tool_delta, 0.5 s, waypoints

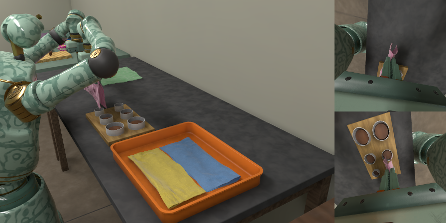R -301 398 1201, 0 100 0, -87 0 -49, 2. L -417 397 1424, -2 100 0, 88 2 48, 2. Base. Camera 606, -2 41 91, 100 4 0

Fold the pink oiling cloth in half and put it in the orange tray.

R500500500500500500501 L500500500500500500501 B498342500
